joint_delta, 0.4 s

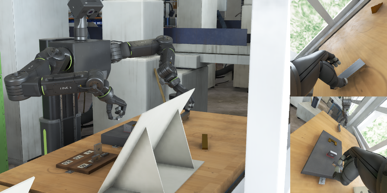R joints 53 69 -53 111 104 -65 -42, 454 -237 106, 1 4 -100, 27 96 4, 1, tips 15 29 90, 15 47 91, 6 38 53, -9 35 47, -18 35 43. L joints 107 65 -125 127 43 -64 89, 476 260 67, 0 0 -100, -98 -20 0, 44, tips 12 -11 104, 18 -67 106, 3 -68 105, -10 -68 102, -23 -69 92. Torso joints 739. Base. Camera 1479 -1513 525, -56 81 -19, 82 57 -1

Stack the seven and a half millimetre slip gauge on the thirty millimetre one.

R556362442447515425397499t501505498i501495498m500500500r500500500l500500500 L501501500501501500499500t500501500i500500500m500500500r500500500
